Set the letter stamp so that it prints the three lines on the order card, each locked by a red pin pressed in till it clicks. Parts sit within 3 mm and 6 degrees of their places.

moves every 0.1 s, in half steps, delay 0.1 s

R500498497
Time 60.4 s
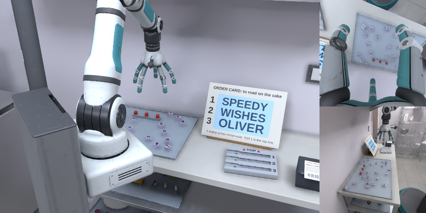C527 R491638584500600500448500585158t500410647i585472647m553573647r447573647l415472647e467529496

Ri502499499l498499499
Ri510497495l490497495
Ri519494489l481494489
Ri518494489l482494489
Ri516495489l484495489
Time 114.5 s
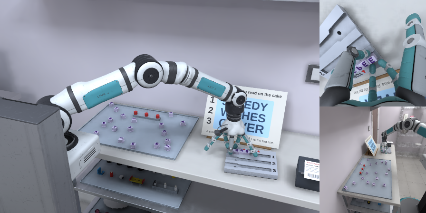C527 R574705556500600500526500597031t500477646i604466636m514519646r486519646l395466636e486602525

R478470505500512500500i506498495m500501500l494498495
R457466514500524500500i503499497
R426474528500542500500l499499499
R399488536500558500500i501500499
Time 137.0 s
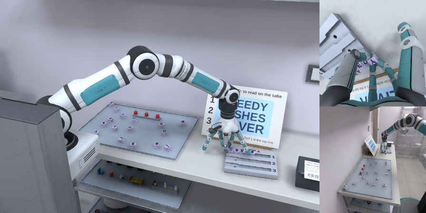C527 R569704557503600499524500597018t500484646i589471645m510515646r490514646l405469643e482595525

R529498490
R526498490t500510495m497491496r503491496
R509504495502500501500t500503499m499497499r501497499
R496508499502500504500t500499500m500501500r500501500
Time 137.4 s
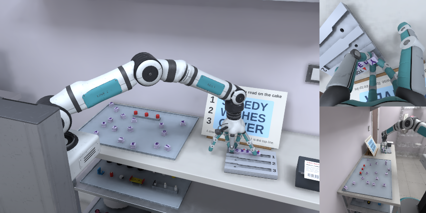C527 R575704556503600499524500597019t500483646i589471645m510514646r490514646l405469643e485600525

R490506500
R494502498500500503500t500500499m501501500r499501500
Rt500500499
Rt500497500m502502500r498502500
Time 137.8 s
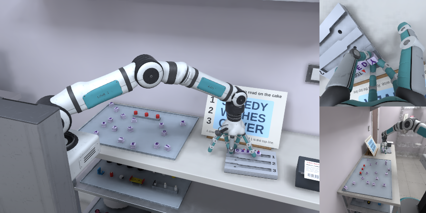C527 R574706556500600500524500597022t500481647i589471645m511516646r489516647l405469643e486602524

Rt500496500m503503500r497503500
Rt500496500i502499499l499500499
Ri512496494l491497494
Ri513496492l489497493
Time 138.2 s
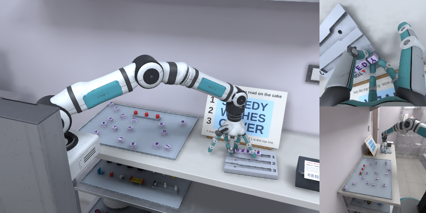C527 R574706556500600500524500597030t500477646i591471644m514519646r487519647l405469643e486602524

Ri513496492l490497492
R493496499i510497492l494498495
R490496500i510497492l496498496
R485494503i504498496l494498495
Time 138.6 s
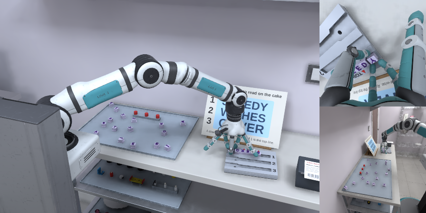C527 R574705556500600500524500597031t500477646i607465634m514519647r486519647l396466637e486602524

R478492505i507498494l496499496
R477492510i504499496l496499496
R480494515l495498495
R491496524i503499497
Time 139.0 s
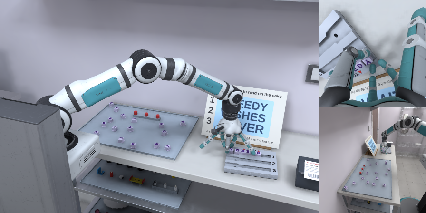C527 R570704557500600500524500597031t500477646i610465632m514519647r486519647l392465633e484598525

R500496528l496499497
R505498519
R511498506
R519496495i503499497
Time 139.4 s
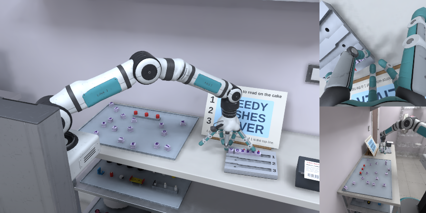C527 R571704562500600500524500597031t500477646i611464631m514519647r486519647l387463629e484600527

R528496491
R532496490
R532498490t500499500
R530498491
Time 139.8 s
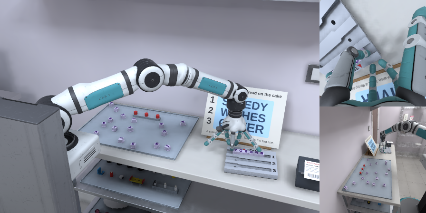C527 R577704561500600500524500597031t500477646i611464631m514519647r486519647l387464629e486607527

R526498490
R516498493
R508498496
hold
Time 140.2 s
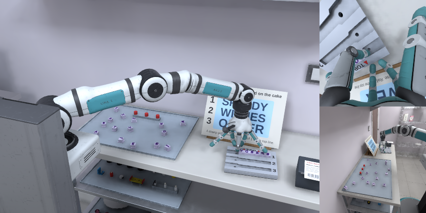C527 R582704559500600500524500597031t500476646i611464631m514519647r486519647l387464629e489616526

hold
hold
R498490499
R496482502
R482472509500498500500
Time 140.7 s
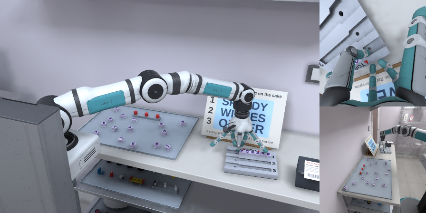C527 R583704559500600500524500597031t500476646i611464631m514519647r486519647l387464629e489617526

R465472521500496500500
R443478536500496497500
R421490547500494497500
R403494556498492496500
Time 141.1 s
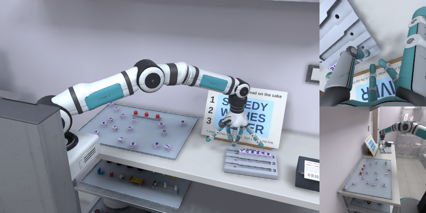C527 R576699564501600500523500597031t500476646i611464631m514519647r486519647l387464629e485605528

R393498560498492496500
R388498566500492497500
R386498567500492497500
R388496572498492499500
